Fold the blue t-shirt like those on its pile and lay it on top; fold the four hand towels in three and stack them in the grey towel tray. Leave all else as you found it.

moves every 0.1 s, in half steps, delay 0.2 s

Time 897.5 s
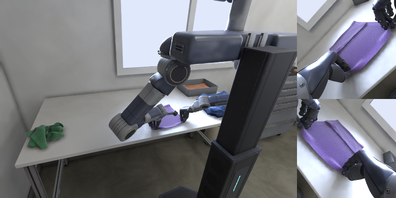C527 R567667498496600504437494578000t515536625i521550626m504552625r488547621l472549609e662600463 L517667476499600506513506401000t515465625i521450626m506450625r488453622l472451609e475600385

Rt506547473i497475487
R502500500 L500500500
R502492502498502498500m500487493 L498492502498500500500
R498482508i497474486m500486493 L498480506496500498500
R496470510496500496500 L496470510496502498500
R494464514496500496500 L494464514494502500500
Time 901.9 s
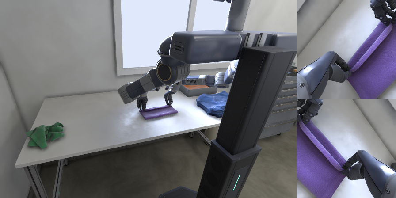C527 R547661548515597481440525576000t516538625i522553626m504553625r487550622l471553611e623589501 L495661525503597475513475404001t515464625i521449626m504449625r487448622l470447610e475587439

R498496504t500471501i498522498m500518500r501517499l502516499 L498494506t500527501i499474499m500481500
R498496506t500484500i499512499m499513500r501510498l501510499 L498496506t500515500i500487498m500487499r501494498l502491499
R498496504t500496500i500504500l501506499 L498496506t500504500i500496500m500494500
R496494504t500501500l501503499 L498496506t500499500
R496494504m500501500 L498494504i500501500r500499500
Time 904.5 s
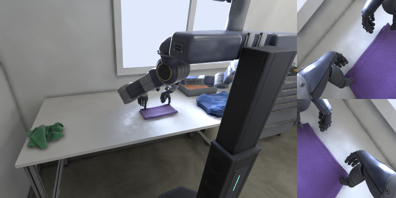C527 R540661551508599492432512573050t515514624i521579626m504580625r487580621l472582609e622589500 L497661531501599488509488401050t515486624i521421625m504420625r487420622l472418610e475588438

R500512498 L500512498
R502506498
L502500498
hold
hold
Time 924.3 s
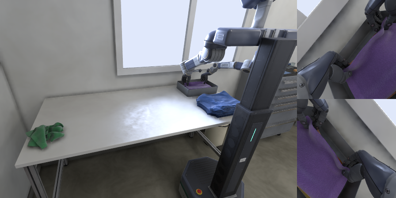C527 R654655661503600496441505580018t516531624i522564626m504565626r487566623l471570610e709584578 L605655645500600495498495400020t517471624i522436626m504435626r487435623l471432610e575581551

Rt500491499i500501500 Lt500501500i499500500m500499500
Rm500499500 Lt500498501i501502501m500502501l501498500
R498496498t500499500 L500498498t501490499m500501500r500502500l500501500
R498496500t500501500i500499500 L498496500t502481496i500506499m500503499r500503500l500503500
R498496500t500505501 L498494500t502480495i499508498m500504499r500503500l500504500
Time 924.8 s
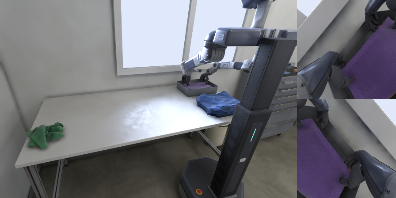C527 R654655661503600496441505580045t515514623i521574625m504574626r488574622l472576609e709584578 L606655645500600495498495400039t515480624i521426625m504426625r488426621l472424609e575581551

R498496500t500506501 L498496500t499508501i500499500m500500501r500498500l500498500
R500494500 L498496500m500498501
R500494500t500504500 L500494500t499515503
R498494500 L500494500
R498496500t500501500 L498496500
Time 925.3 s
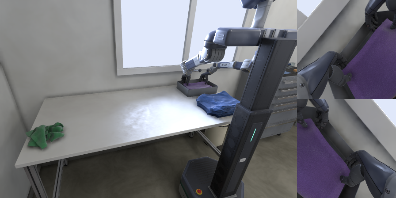C527 R654654662503600496441505580039t515519625i521573625m504573626r488574622l472576609e708583579 L605654646500600495498495400034t515476624i521427625m504427625r488427621l472424609e575581552

R500496502 L498496500
R498496500
R498496498 L498498498
hold
hold
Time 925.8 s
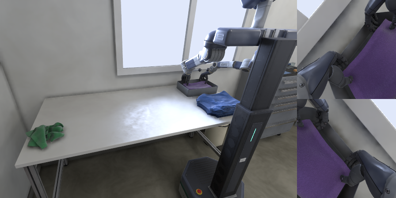C527 R654653663503600496441505580038t515520625i521573625m504573626r488574622l472576609e707583579 L605653647500600495498495400038t515480624i521427625m504426625r488426621l472424609e576580553

hold
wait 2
R498496494e498492506 L500496494
hold
L498498494
R500498496
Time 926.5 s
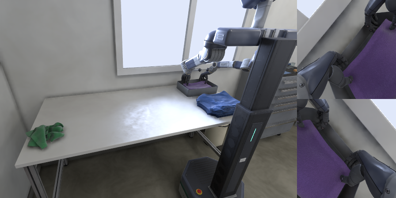C527 R653653663503600496440505580038t515520625i521573625m504573626r488574622l472576609e708582580 L605653647500600495498495400038t515480624i521427625m504426625r488426621l472424609e576580552

hold
L500496496
R498490498 L498488498
R498480500 L498480500
R498468502 L498470502
R498460502 L498462502
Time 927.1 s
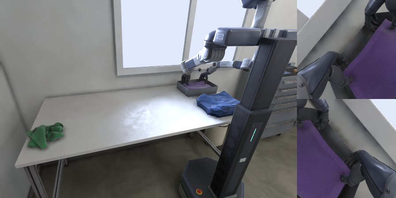C527 R653652663503600496440505580038t515520625i521573625m504573626r488574622l472576609e708581580 L605652647500600495498495400038t515480624i521427625m504426625r488426621l472424609e575580552

R498456500 L498456498
R498456496 L498454496
R500454494 L500454494e484482504
R502454490 L502454490e482480504
R502456486 L502456486
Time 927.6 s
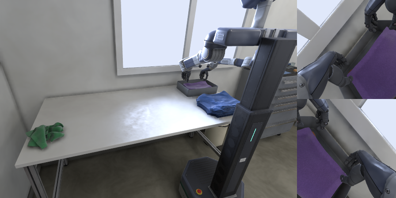C527 R653642664503600496441505580038t515520625i521573625m504573626r488574622l472576609e712578581 L604641648500600495498495400038t515480624i521427625m504426625r488426621l472424609e571576553

R504456484 L502458484
R506456482 L506456482
R506456478e522484502 L506456478
R506460476 L506460476
R506464476 L506464476
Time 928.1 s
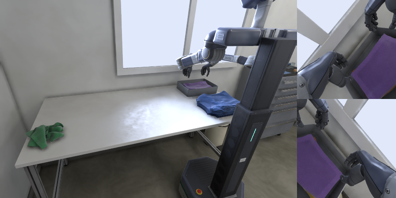C527 R654630660503600496441505580038t515520625i521573625m504573626r488574622l472576609e718575580 L606630645500600495498495400038t515480624i521427625m504426625r488426621l472424609e565574552

R506472480 L506472480
R506478484 L504480484
R502488490 L502488490
hold
hold
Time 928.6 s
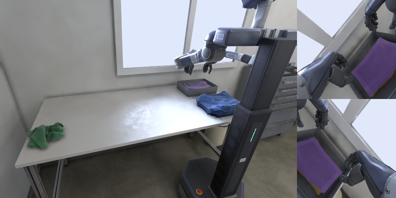C527 R656622655503600496441505580038t515520625i521573625m504573626r488574622l472576609e723574579 L607622640500600495498495400038t515480624i521427625m504426625r488426621l472424609e561573551

hold
hold
R494500482t500497500i500503500m500503500r500503500l500503500 L496500482t500503500i500497500m500497500r500497500l500497500
R489502466502502500500 L489504468
R485506450l500502500 L485508452502500500500e466516471
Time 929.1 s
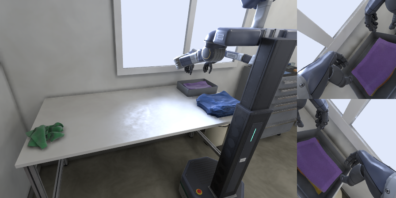C527 R655622654503600496440505580039t515520625i521574625m504574626r488574622l472577609e723574579 L607622639500600495498495400040t515480624i521426625m504426625r488425621l472423609e560573550

R481508438502502502500 L481510442504502500500e457520461
R477510428502504502500 L477512434504502500500
R475512426504504502500e516524476 L477512430
R475512424504504502500 L477512428502500500500
R477512424502504502500 L475514428504500500500
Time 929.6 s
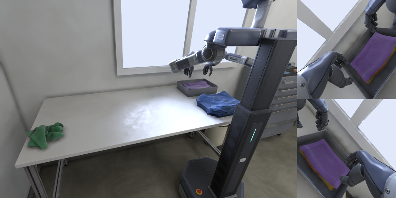C527 R650625638502600499443502582043t515518625i521576625m504576626r488576622l472579609e729581572 L602625623500600498497498400044t515483624i521424625m504424625r487423621l472421609e550580538

R477512424502502502500 L475514428504502500500e469528436
R477512426502502502500 L477514430e471522436
R477512430502504502500 L479512434502502500500e477522438
R481510436502504502500 L481510440e483520440
R485508448 L485508450502500500500e487514452
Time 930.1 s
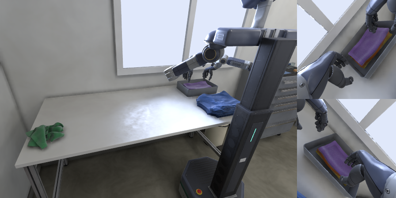C527 R644628618499600501446498584044t515518625i521576625m504576626r488576622l472579609e730589564 L595629605500600502496502400044t515483624i521424625m504424625r487423621l472421609e541588519

R489506462502500500500 L489506464
R494504480 L496504482
L500502494
L500500498
R502498498
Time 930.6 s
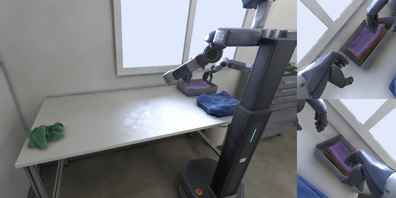C527 R641630610499600503447497585044t515518625i521576625m504576626r488576622l472579609e729593561 L593630597500600503496503400044t515483624i521424625m504424625r487423621l472421609e539591511

hold
hold
B500502501
B499509504
B497518507
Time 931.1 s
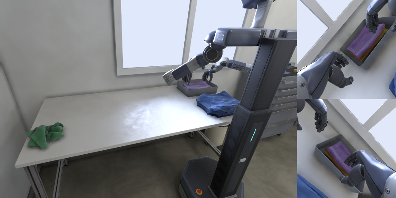C527 R641630610499600503446497584044t515518625i521576625m504576626r488576622l472579609e729593561 L593630597500600503496503400044t515483624i521424625m504424625r487423621l472421609e539591511

R494498496500500500500 B496527511
B495535515
B494543519
B493549521
B492554524
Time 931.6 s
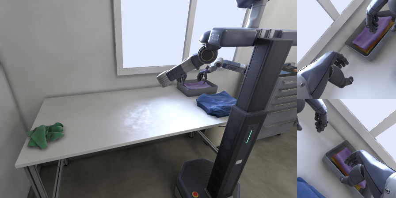C527 R620630603498600502442497582044t515518625i521576625m504576626r488576622l472579609e711593558 L573630588500600503501503400044t515483624i521424625m504424625r488423621l472421609e523591499

B491559526
B491563527
B490565528
B490565529
B490564528
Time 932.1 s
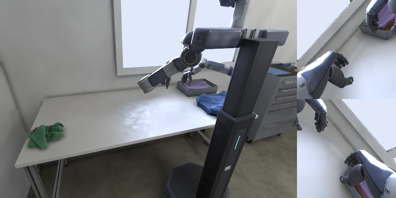C527 R578630585498600502435497576044t515518625i521576625m504576626r488576622l472579609e673593550 L532630566500600503511503401044t515483624i521424625m504424625r487423621l472421609e492591472

B491563527
B491560526
B492556525
B492550522
B493544519
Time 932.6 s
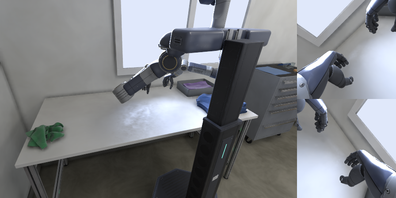C527 R536630563498600502427497568044t515518625i521576625m504576626r488576622l472579609e635593537 L493630538500600503521503402044t515483624i521424625m504424625r487423621l472421609e463591441

B495536516
B496528512
B497520508
B499511505
B501505503
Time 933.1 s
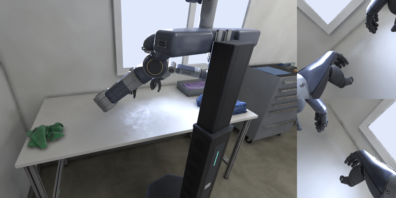C527 R515630548498600502423497564044t515518625i521576625m504576626r488576622l472579609e615593528 L473630522500600503527503404044t515483624i521424625m504424625r487423621l472421609e449591424

B502507503
B504515506
B506524511
B508533515
B510541519
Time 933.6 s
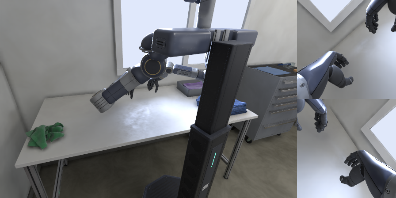C527 R508630546497600501422497563044t515518625i521576625m504576626r488576622l472579609e606593527 L466630518499600502529503404044t515483624i521424625m504424625r488423621l472421609e442591419

B512547522
B513552524
B514557526
B514561527
B515564529
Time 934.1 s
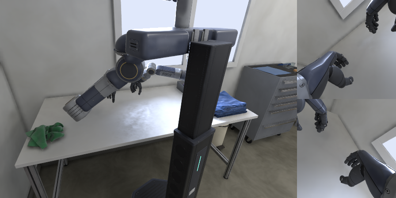C527 R471630531498600501417497556044t515518625i521576625m504576626r488576622l472579609e572593521 L432630500499600502537503407044t515483624i521424625m504424625r488423621l472421609e418591399

B515566530
B516566531
B515565530
B515563529
B514560527
